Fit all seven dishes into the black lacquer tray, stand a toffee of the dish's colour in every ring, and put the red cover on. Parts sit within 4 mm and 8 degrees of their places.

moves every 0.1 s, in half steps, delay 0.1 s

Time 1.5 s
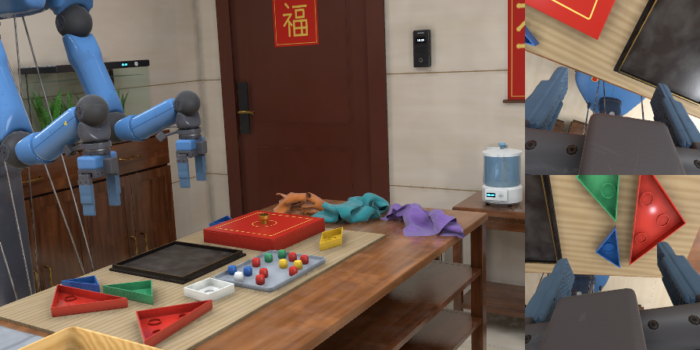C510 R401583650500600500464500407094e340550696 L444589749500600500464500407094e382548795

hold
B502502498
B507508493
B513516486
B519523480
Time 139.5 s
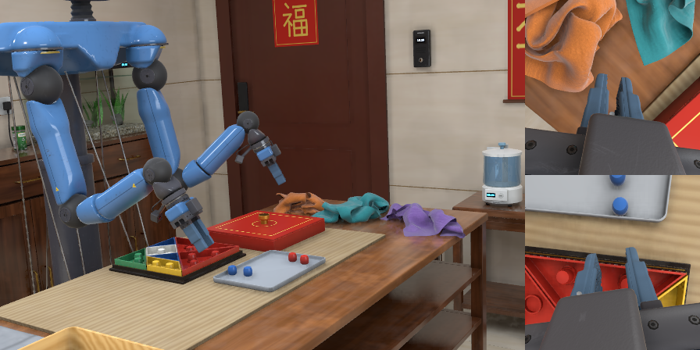C510 R460619683550585483468500405030e365599727 L510607828544590501498502400014e420601827

R606498504500496500500
R608498506500496500500
R608500508500494500500
R606502506500494498500
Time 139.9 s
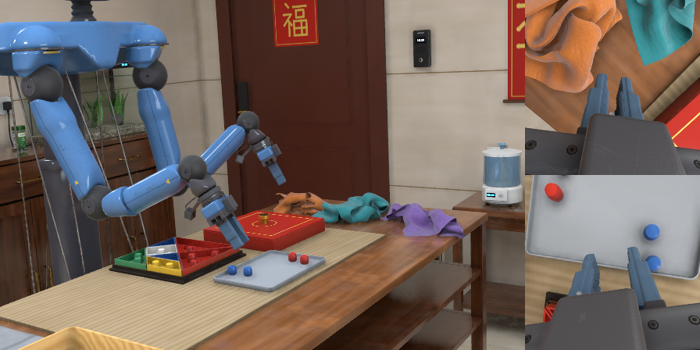C510 R483619684550585485471500404034e383592722 L511607828544590501498502400014e420601827

R606506504500494498500
R604508504500494498500
R598510506
R586512505500496500500
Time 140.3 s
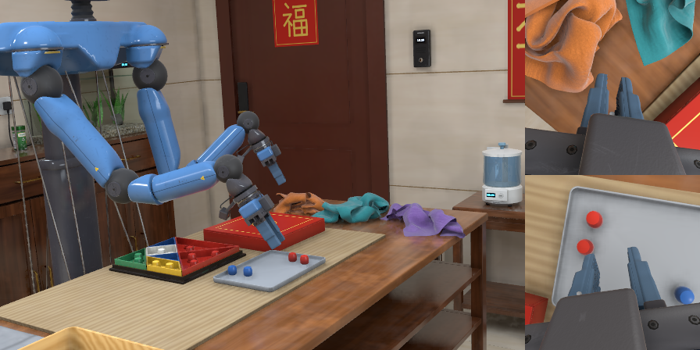C510 R507620685551585487475500403034e402580718 L511607828544590501498502400014e420601827

R560510503
R534506501
R514504500
R504500500
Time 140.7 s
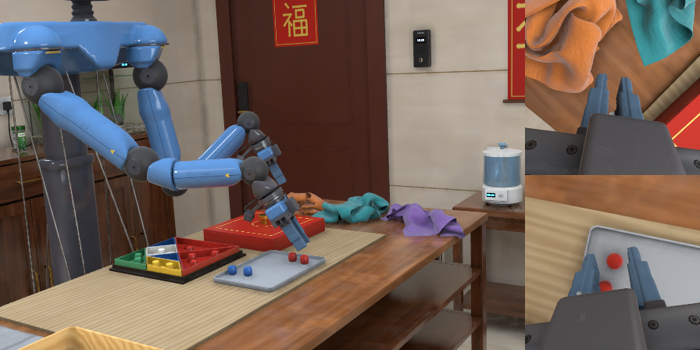C510 R521622685551586488477500403034e415566716 L511607828544590501498502400014e420601827

hold
hold
R500506500
R500516498
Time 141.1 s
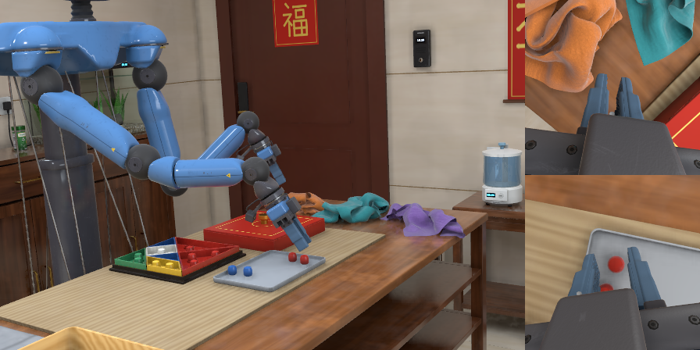C510 R521622685551585488477500403034e415565716 L511607828544590501498502400014e420601827

R500524498
R500528500
R500524500
R500516500500500500466
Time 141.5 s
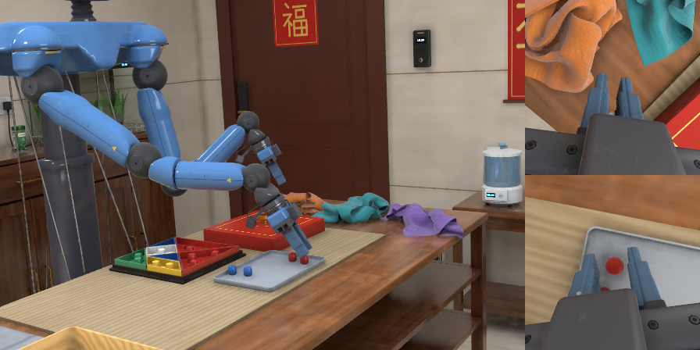C510 R521627685551585488477500403034e416564716 L511607828544590501498502400014e420601827

R498508500
hold
hold
R500500500
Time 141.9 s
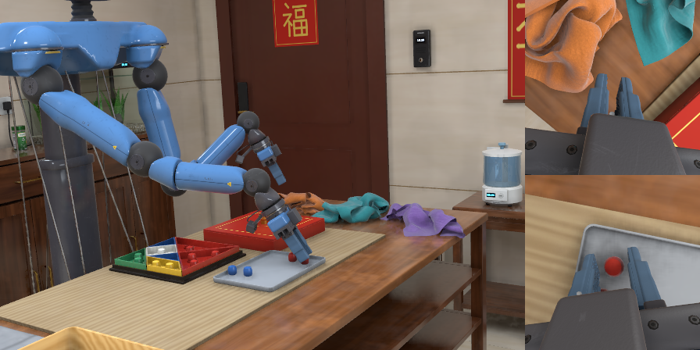C510 R521630685551585488477500403032e416563716 L511607828544590501498502400014e420601827

hold
R500498500
R500488500
R500474502
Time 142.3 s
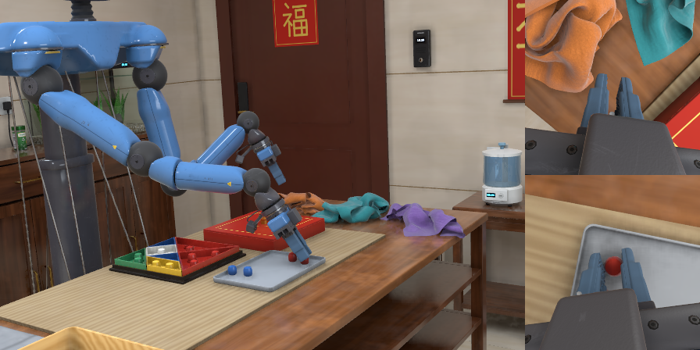C510 R521630685551585488477500403021e417563715 L511607828544590501498502400014e420601827

R492456504
R482446510498498500500
R464460521500488500500
R441478535500476500500
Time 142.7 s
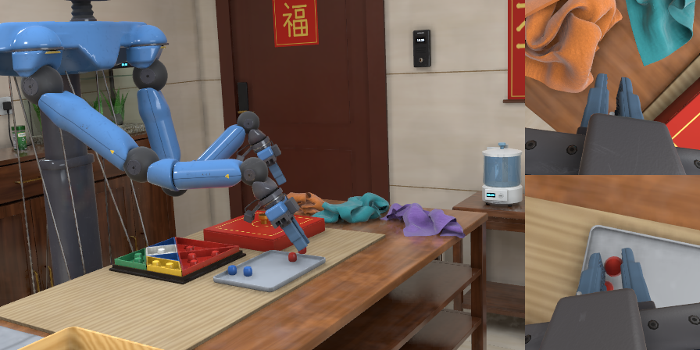C510 R519621686551585488478500403021e413568717 L511607828544590501498502400014e420601827

R423492545500472500500
R413498553500470500500
R407502555502468500500
R407502555502468500500
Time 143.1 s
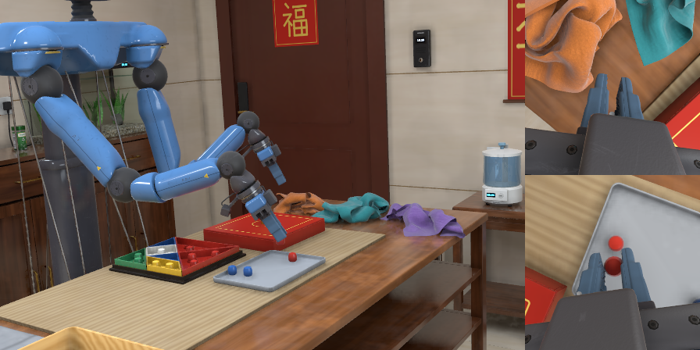C510 R504618696553585498497499400021e398583721 L511607828544590501498502400014e420601827

R407502555500468500500
R407502557500468500500
R407502557502468502500
R407502555502468502500
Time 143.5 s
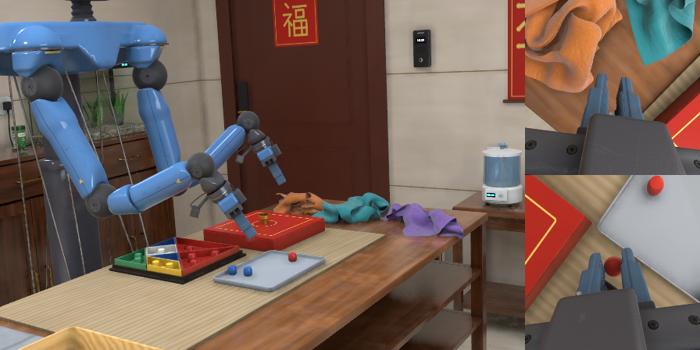C510 R484618708552585510520499402021e381594726 L511607828544590501498502400014e420601827

R407502555500462500500
R407502557500458500500
R405504557502464502500
R407506553502474502500
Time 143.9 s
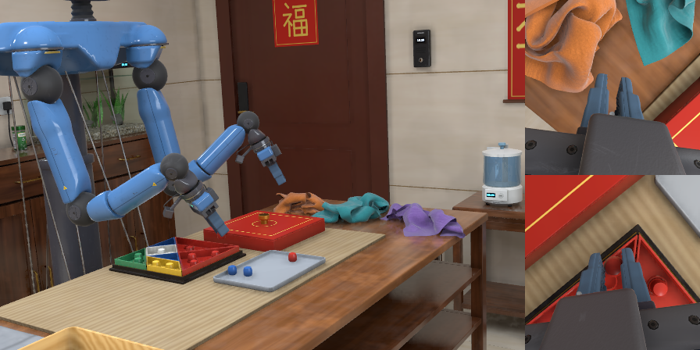C510 R463618720547585524546499411021e366599731 L511607828544590501498502400014e420601827

R415506549500480500500
R427506543500480500500
R448504531502484500500
R468504518502490502500
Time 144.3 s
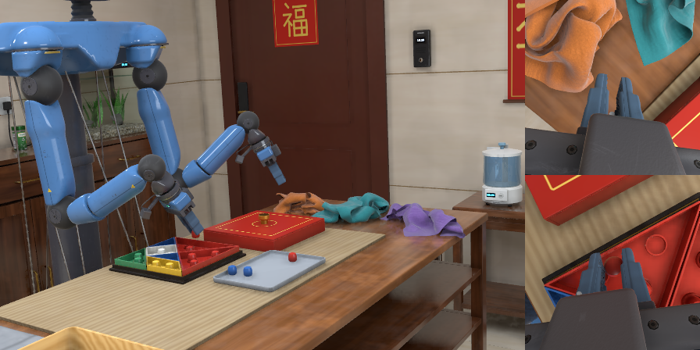C510 R445619730542585531561499420021e351601736 L511607828544590501498502400014e420601827

R486502508
R496500504500498500500
hold
hold
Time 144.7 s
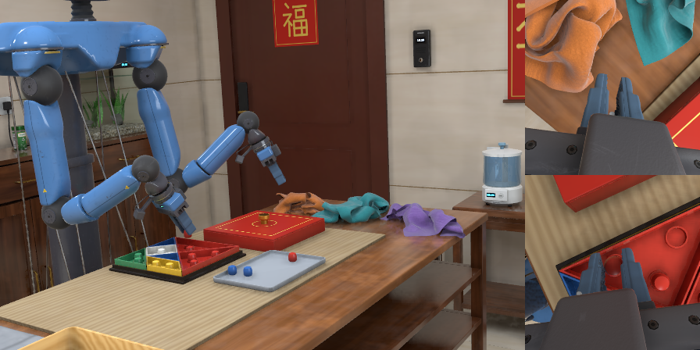C510 R440620733540585534564500423021e347602737 L511607828544590501498502400014e420601827

R500510500
R498522500
R498530500
R498532500
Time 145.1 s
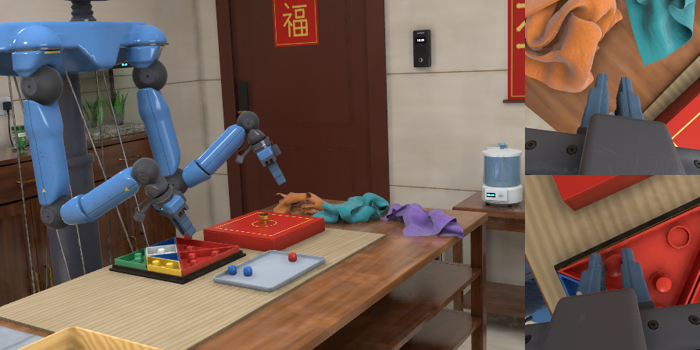C510 R440622733540585534564500423021e346602737 L511607828544590501498502400014e420601827

R500526500
R500518500500500500510
R500508500500500500508
hold
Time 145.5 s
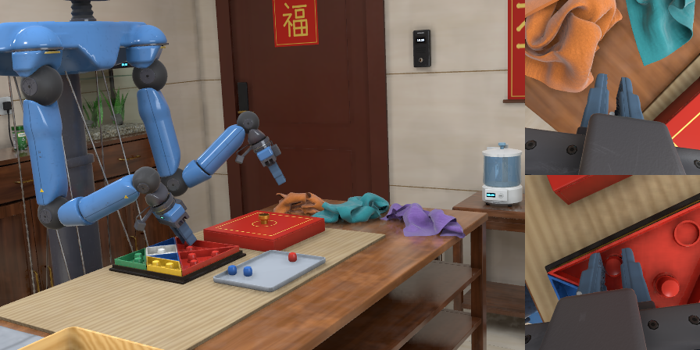C510 R440628733540585534564500424021e344602738 L511607828544590501498502400014e420601827

hold
hold
hold
hold
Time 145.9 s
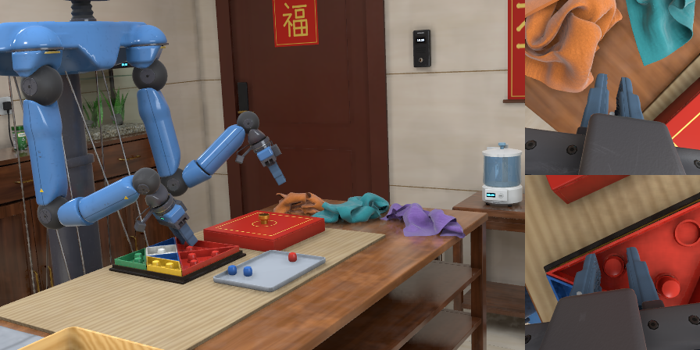C510 R440628733540585534564500423031e344602738 L511607828544590501498502400014e420601827

hold
hold
hold
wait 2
R500488500
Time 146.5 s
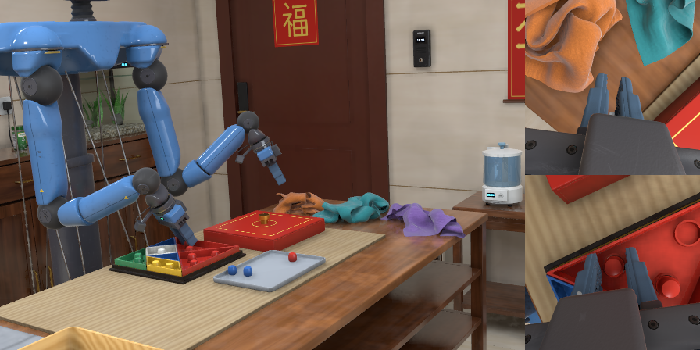C510 R440628733540585534564500423029e344602738 L511607828544590501498502400014e420601827

R500472500
R506458496
R518454490
R542468479500504500500
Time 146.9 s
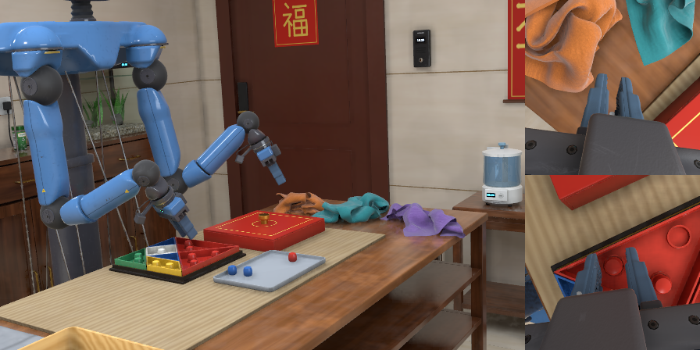C510 R441622732540585534564500423029e347602737 L511607828544590501498502400014e420601827

R567486465500508500504
R583496455500510500500
R591498451500510500500
R595498449500510500500
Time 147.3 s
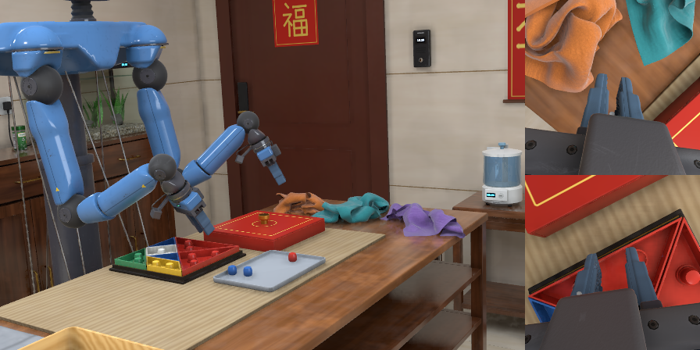C510 R456619724542585532560500420029e360600732 L511607828544590501498502400014e420601827

R595500449498510500500
R593500449498510500500
R595500449500512498500
R595500449500514498500
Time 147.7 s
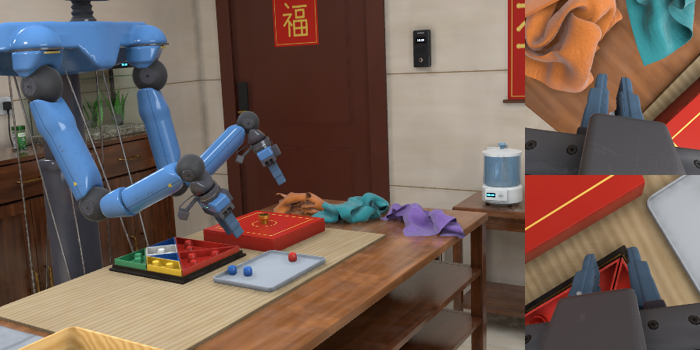C510 R477619713544585528554500416033e379594725 L511607828544590501498502400014e420601827

R595502449498514500500
R593506447498512500500
R591510449500510498500
R585512453500508498500
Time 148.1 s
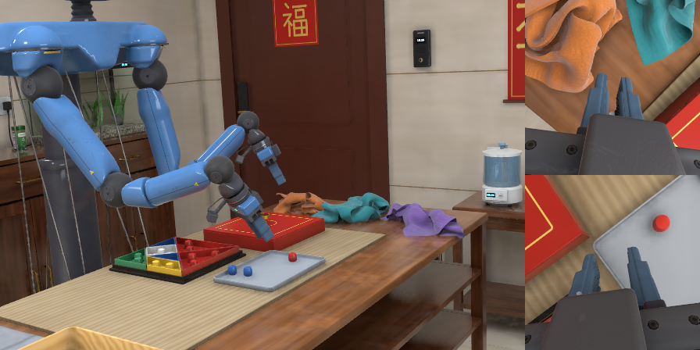C510 R498620702546585524546500411033e396584718 L511607828544590501498502400014e420601827

R575512459498506500500
R554510471498506500500
R532506484
R514502494
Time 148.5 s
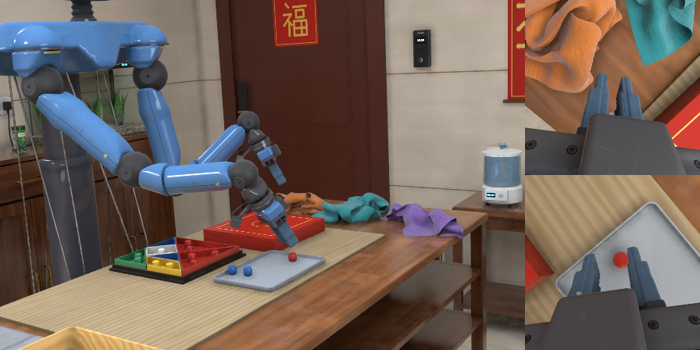C510 R512622694547585523542501409033e410570711 L511607828544590501498502400014e420601827

R502500498
hold
hold
R500508500
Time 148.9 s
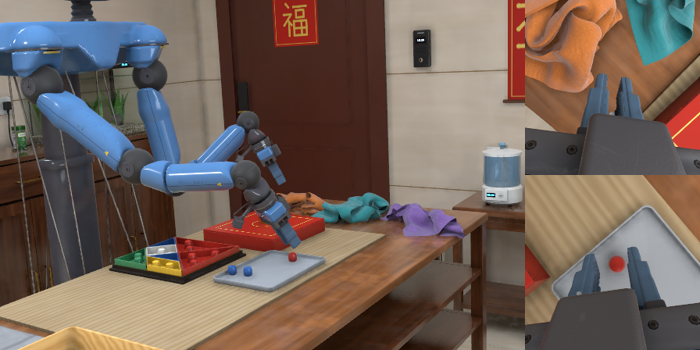C510 R513622694548585522542500409033e412567711 L511607828544590501498502400014e420601827

R500516500
R500522500
R500528498
R500526498
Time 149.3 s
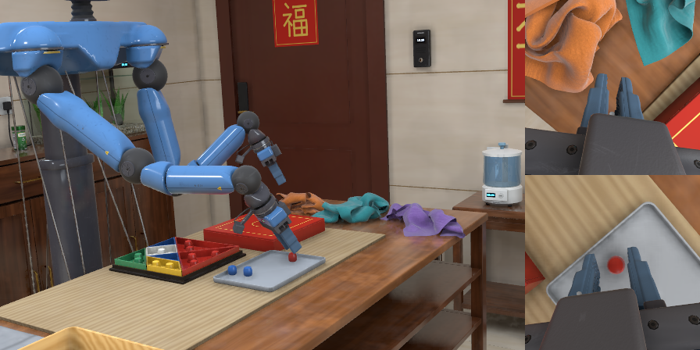C510 R513626694548585522542500409033e412567711 L511607828544590501498502400014e420601827

R500518500
R500510500
R500502500500502500500
hold
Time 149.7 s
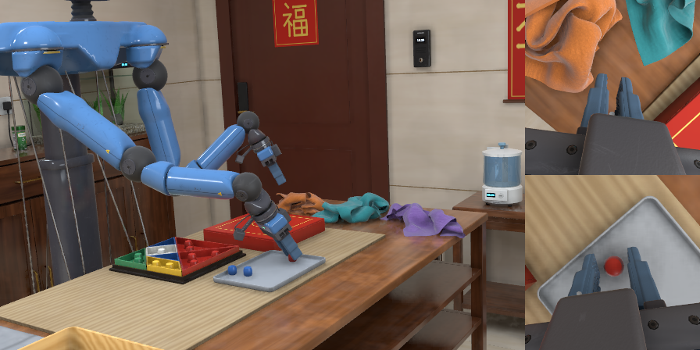C510 R514630693548585522542500409033e413566710 L511607828544590501498502400014e420601827

R498500502500500500466
hold
hold
hold
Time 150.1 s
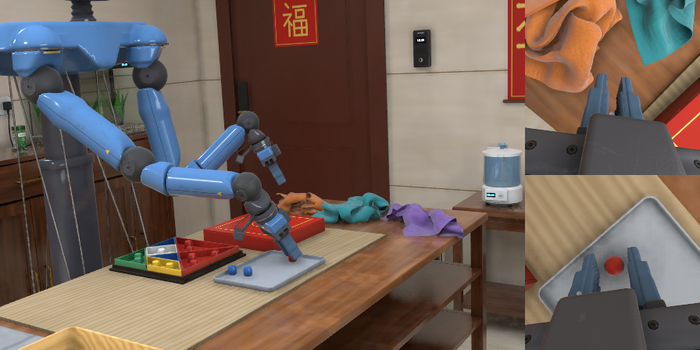C510 R513630693548585522541500409033e412566710 L511607828544590501498502400014e420601827

hold
hold
R500496500
R500488500
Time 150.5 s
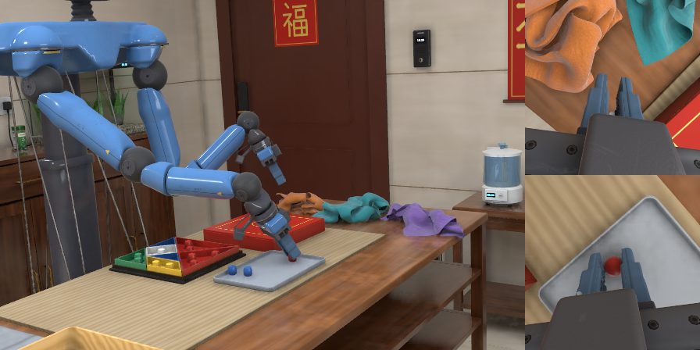C510 R513630693548585522541500409021e412566710 L511607828544590501498502400014e420601827

R496476500
R486458506
R472446514
R448460527500492500500
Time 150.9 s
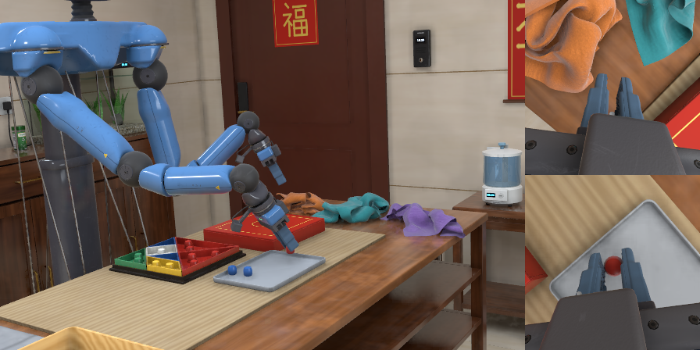C510 R512624694548585522541500409021e410569711 L511607828544590501498502400014e420601827

R425478537500486500500
R411492543500484500500
R405498547502484500500
R405502549502484500500
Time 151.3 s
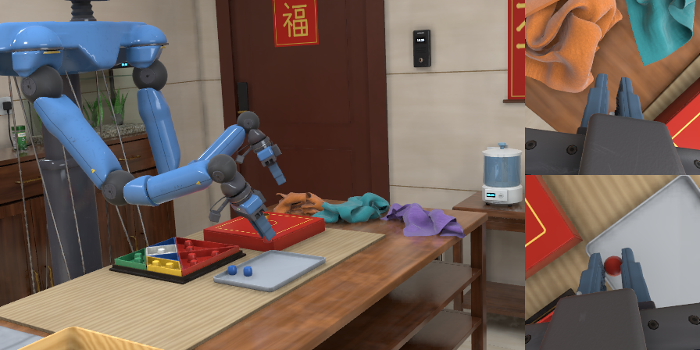C510 R495618702546585525549499413021e397582716 L511607828544590501498502400014e420601827

R405502547500484502500
R405504547500484502500
R405504547502486500500
R413506543502488500500
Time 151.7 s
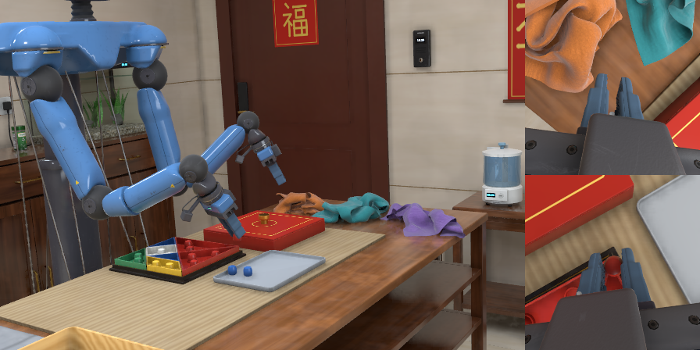C510 R474619712543585530559499419021e381593723 L511607828544590501498502400014e420601827

R423506537502490502500
R446506527502492502500
R468504518500494500500
R486502508
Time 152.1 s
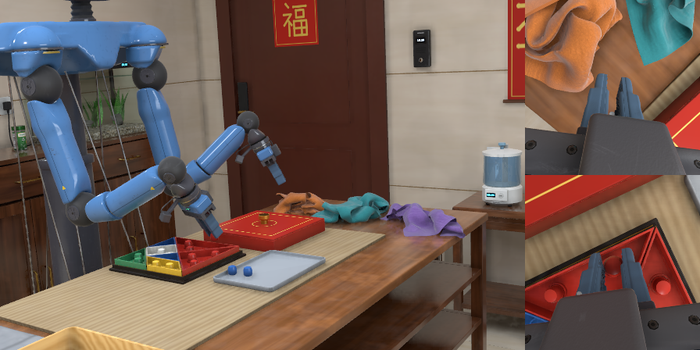C510 R460620719541585533564500423021e368598728 L510607828544590501498502400014e420601827

hold
R500500500
hold
hold
R500510500
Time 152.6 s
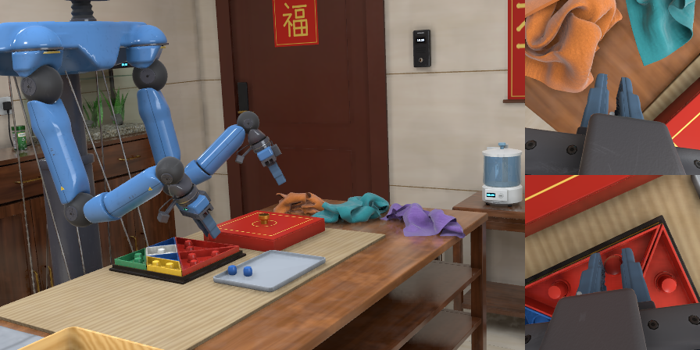C510 R459620720540585533564500423021e366599729 L511607828544590501498502400014e420601827

R500522500
R500530500
R500530500
R498526500
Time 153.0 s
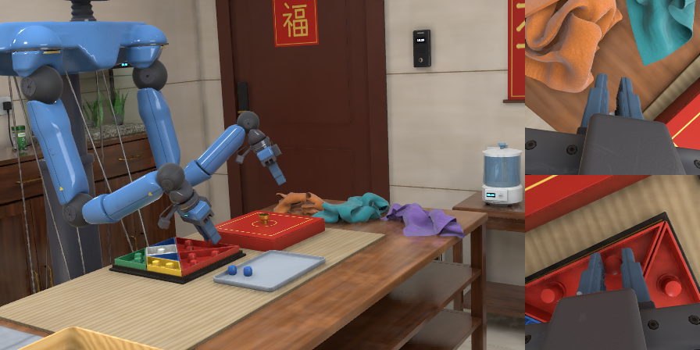C510 R459625720540585534564500423021e365599730 L511607828544590501498502400014e420601827

R498518500500500500510
R500508500500500500508
hold
hold
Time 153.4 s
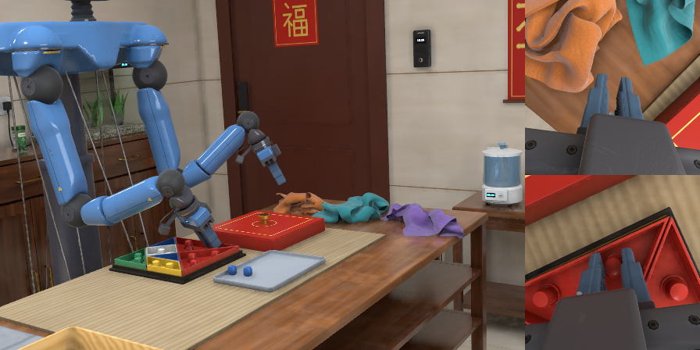C510 R459628720540585534564500423023e364599730 L511607828544590501498502400014e420601827

hold
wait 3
R500496500 L500496500
R500484500e500484500 L500484500e502484500
R500468500e500466500 L500466500e500466500
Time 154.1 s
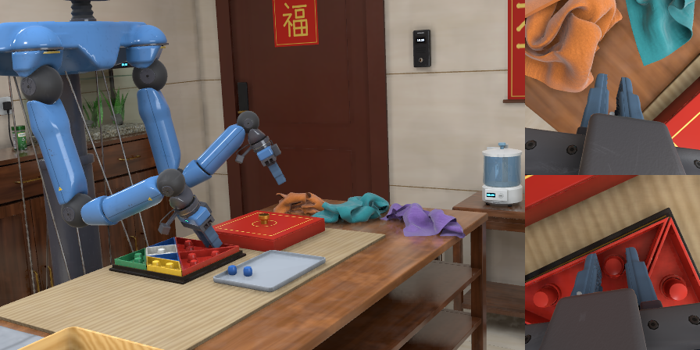C510 R459628720540585534564500423029e364599730 L511606828544590501498502400014e420601827

R498454500e500456500 L498452500e502456500
R498446500e502458498 L498446500e508456500
R498450500e502460498 L500450500e506458500
R500458500e500460500 L500458500e502460500
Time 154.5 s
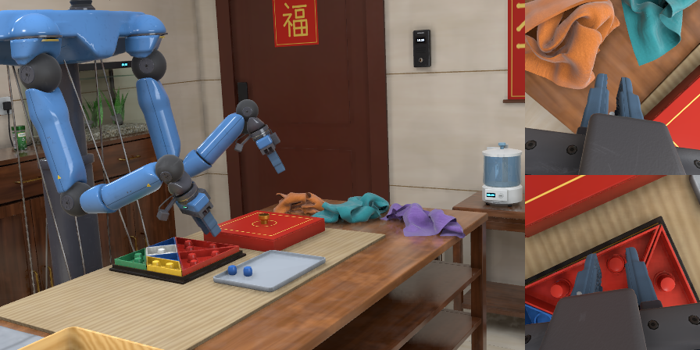C510 R459617720541585533564500423029e364591730 L511596828544590501498502400014e421592827

R500462500e500460500 L500462500e500460500
R500462500e500460500 L500462500e500460500
R500468500e498460500 L500468500e494460500
R500482500e498470502 L500482500e490470500
